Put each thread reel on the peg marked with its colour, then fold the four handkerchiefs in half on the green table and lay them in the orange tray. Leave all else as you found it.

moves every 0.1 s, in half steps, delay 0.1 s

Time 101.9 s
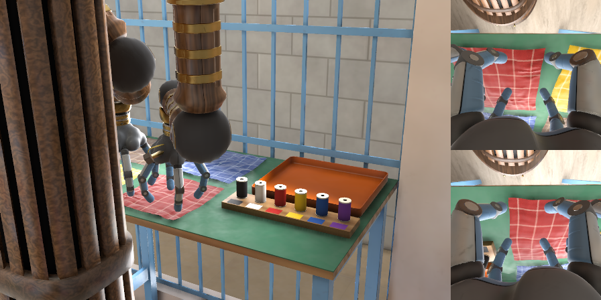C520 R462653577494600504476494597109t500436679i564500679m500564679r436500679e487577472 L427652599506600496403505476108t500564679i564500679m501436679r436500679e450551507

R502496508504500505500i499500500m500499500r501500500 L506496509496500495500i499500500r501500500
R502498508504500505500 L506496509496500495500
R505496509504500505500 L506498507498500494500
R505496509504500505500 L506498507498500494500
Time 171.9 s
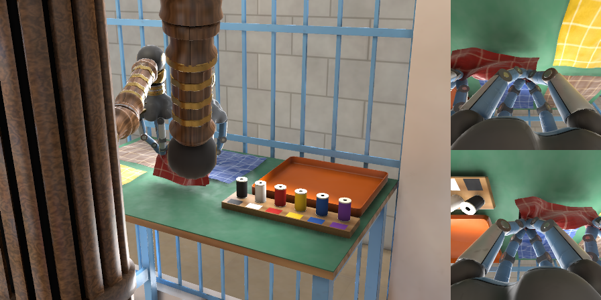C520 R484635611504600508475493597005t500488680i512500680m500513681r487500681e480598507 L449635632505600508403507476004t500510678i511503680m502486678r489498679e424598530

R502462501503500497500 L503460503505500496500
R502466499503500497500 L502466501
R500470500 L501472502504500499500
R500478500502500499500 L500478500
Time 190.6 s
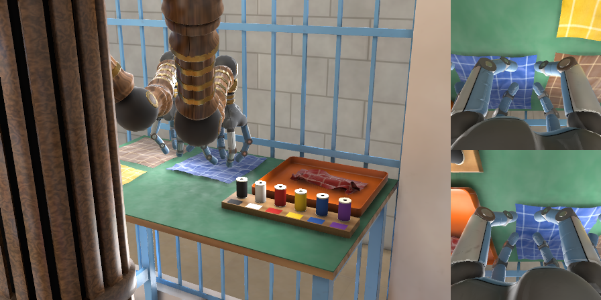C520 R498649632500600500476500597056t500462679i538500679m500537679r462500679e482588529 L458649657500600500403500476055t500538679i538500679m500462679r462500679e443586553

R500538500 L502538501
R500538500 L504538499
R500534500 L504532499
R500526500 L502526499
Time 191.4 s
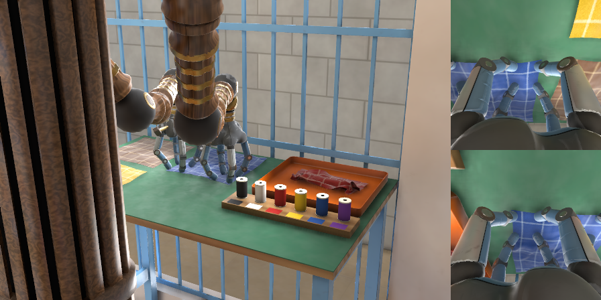C520 R498661633500600500476500597056t500462679i538499679m500537679r462500679e482587529 L459661658500600500403500476055t500537679i538500679m500463679r463500679e441587554

hold
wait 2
Rt500505500i496501500m500495500r505500500 Lt500495500i495500500m500505500r505500500
hold
Rt500505500m500495500 Lt500500499i495500500m500505500r505500500
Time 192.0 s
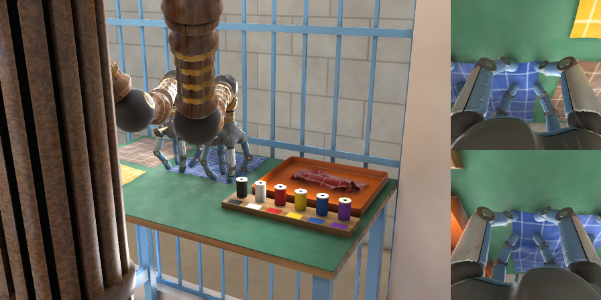C520 R498661633500600500476500597051t500465679i537499679m500535679r463500679e482587530 L459661657500600500403500476053t500537679i536500679m500463679r465500679e442587555

R499506496t500505500i495500500m500495500r500501500 L501504498t500501500i495500500m500506500r505500500
Rt500505500i495500500m500495500 Lt500501500i495500500m500505500r505500500
Rt500505500m500495500r499500500 Li494499500m500505500r505500500
Rt500505500i499500500m500494500 Li494499500m501506500r505500500
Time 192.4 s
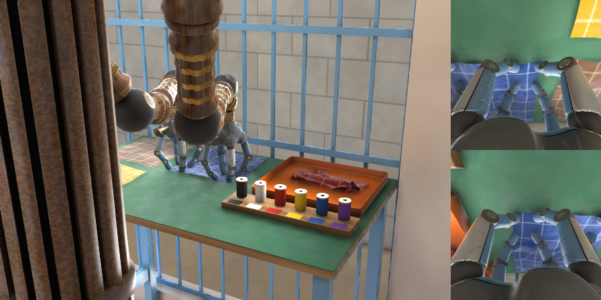C520 R498661633500600500476500597039t500471679i534500679m500530679r462500679e482587530 L459661657500600500403500477049t500537679i531500680m499468679r470500679e442586555

Rt500505500m500494500 Li493500499m501506499r505500500
Rt500505500m500494500 Li493500499m501506499r506500500
Rt500505500m500498500 Li492500499m500506500r506500500
Rt500505500m500499499 Lm500505500r506500499
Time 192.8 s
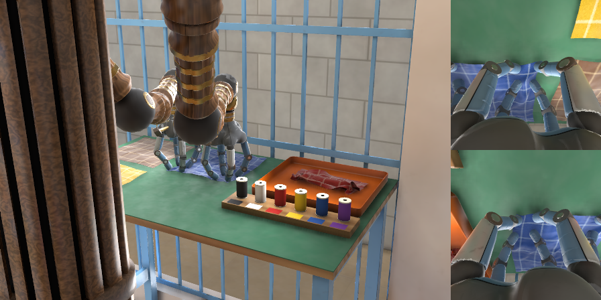C520 R498661634500600501476499597028t500477679i533500679m500525680r462499679e482587530 L459661657501600500403500476042t500537679i528500680m500475679r475500680e442586555

Rt500506500 Li492500499m500505500r502500499
Rt500506500 Li491500499m500506500
Rt500506500i500499500 Lm500506500
Rt500506499 Li491500498m500506500r499500500
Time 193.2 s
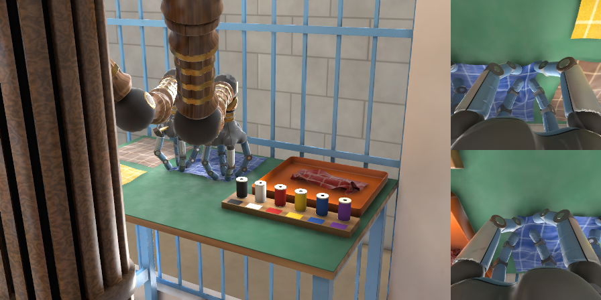C520 R498661633500600500476500597022t500484680i533501679m500525679r463501679e482587529 L459661657501600499403500477036t500537679i525500681m500481679r478500679e442586555

Rt500507499 Li490500498m500506499
Rt500507499 Li490500498m500506499
Rt500506499 Li491500498m500506500
Rt500506500 Li490500498m500505500
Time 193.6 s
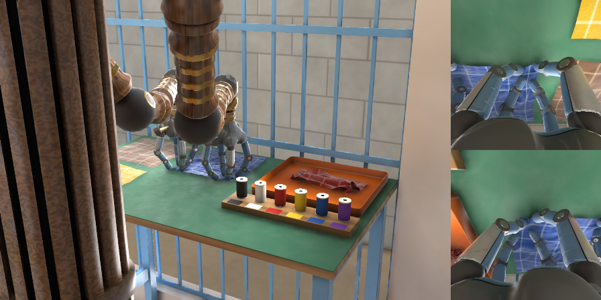C520 R498661633500600500476500597015t500490679i533499679m500525679r463499679e482587530 L459661657501600499403500477029t500537679i521500681m500488679r478500679e442586555

Rt500506500 Li489500497m500506500
Rt500506501r500501500 Li488499497m500507501
Rt500510494i486500494m500487494r514500495 Li488500497m500507501
Rt500518486i472500487m500474486r527500488 Li489500497
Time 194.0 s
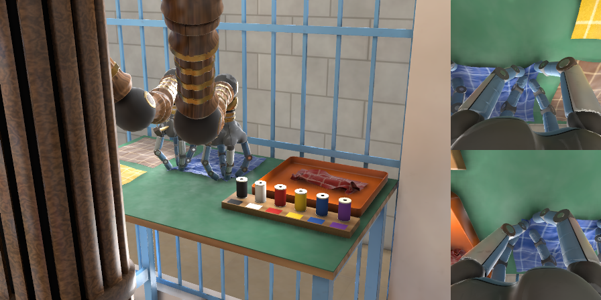C520 R498661633500600500476500597009t500496681i533500679m500524679r463500679e482587530 L460661657501600499403500477023t500537679i516500682m500494681r478500679e442586555

Rt500523480i465500480m500466478r535500481 Li488499499m500501499
Rt500521484i474499485r524500486 Li487499498
Rt500522485i481498488m500471481r513500492 Lt500498500m502500500r501500500
Rt500523485r512500493 Lt500489496i478500485m502513493r515500493
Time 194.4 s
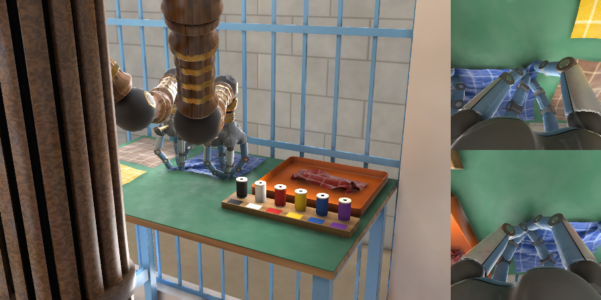C520 R498662633500600500476500597000t500499677i515501671m501517675r486500669e482587530 L459660657501600499403500476016t500537679i513500685m498501679r478500679e442586555

Rt500524486 Lt500479491i464500474m503526483r527500484
Rt500524485i482499488m499470480r513499492 Lt500476487i454499464m503533474r533500477
Rt500524485 Lt500482490i462502473m502522481r527501481
Rt500524484i482498488m499469479r514498491 Li466503476m502520483
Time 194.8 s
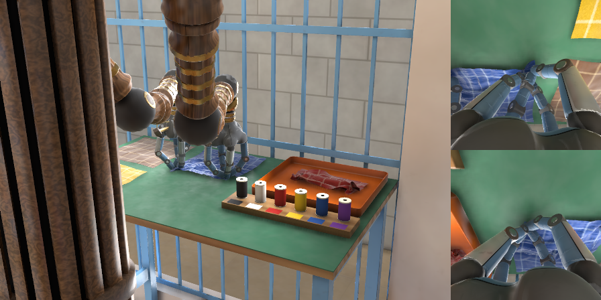C520 R498661633500600500476500597000t500501678i514502671m501517676r486502670e483587530 L459662658500600499403500476000t500528676i500498677m498516669r488500674e442586555

Rt500525484 Lt500501503i501502503m502482511r496500505
Lr498500504
Ri481498488 Lt500500502r500500503
Rm498471480 Lt500496501r504500501
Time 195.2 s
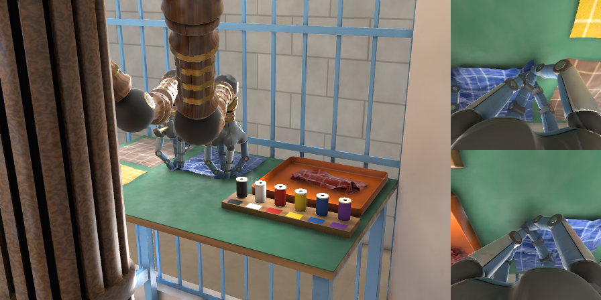C520 R498661633500600501476499597000t500501679i514501672m502515675r486502670e483587529 L459661658500600500403500476000t500529679i501496679m496514671r483500679e441587555

Lt500494500r506500500
Rt500525483r515498491 Lt500493499r507500499
Lt500492499i501505501r508500499
Lt500492499r509500498
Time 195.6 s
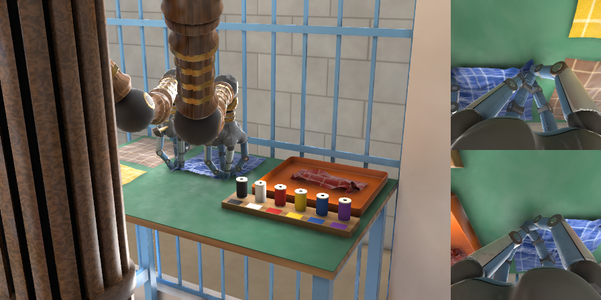C520 R498661633500600501476499597000t500501679i514501672m502514675r487502670e482587529 L459661658500600501403500476000t500525680i504494681m498511673r486500681e441587554

Lt500492499r511500500
Lt500490498r512500498
Lt500490498m501487507r511500497
Lt500489497
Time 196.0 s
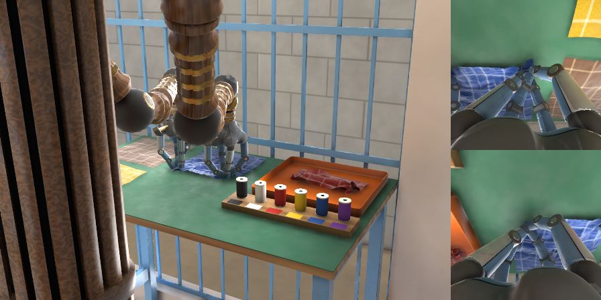C520 R498661633500600501476499597000t500501679i514501672m502514675r487502671e482587529 L459660658500600501403500476000t500522682i509494683m500509674r489500684e441587554

Lt500488497
Lt500487497
Lt500486496
Lt500488494i491507496m500492504r512501495
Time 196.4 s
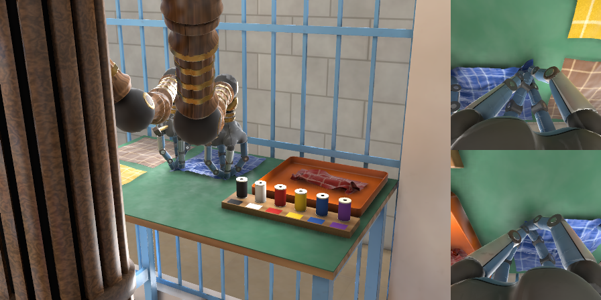C520 R498661633500600501476499597000t500501679i514501672m502514675r487502671e483587530 L458660658499600501403500476000t500519684i509492683m501507675r488498684e442587554

Lt500478488i474508486m500508495r528502485
Lt500469481i460508475m500522484r543502473
Lt500465477i453508467m499528477r550502465
hold
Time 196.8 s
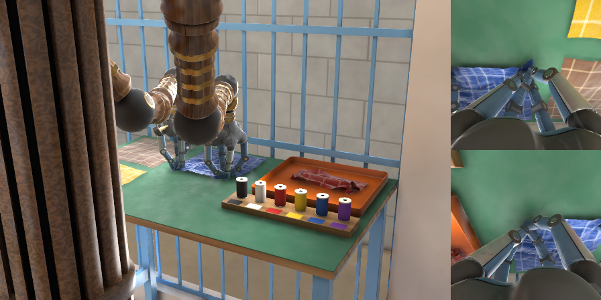C520 R498661633500600501476499597000t500501679i514501672m502514675r487502671e483587530 L458660658499600501403499476000t500519683i506492682m500509675r489499684e442587554

L503510495
R499500496 L503506495m500526479
R499496496 L503500495r548502466
R497490497i481499487 L503494495
R499484496 L503486497
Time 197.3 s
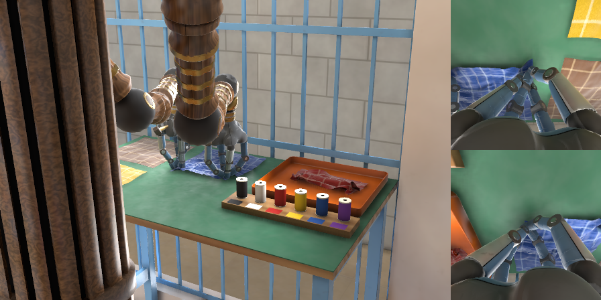C520 R498660633500600500476500597000t500500679i514501672m502514675r487502671e482588529 L459660658500600500403500476000t500519683i504491681m500510674r491496683e442587554

R502478499 L502478499
R503474503i481499487 L502474501t500464477
R504472505 L504472505
R506476507 L506474507t500468481i465509476m500520485r540504473
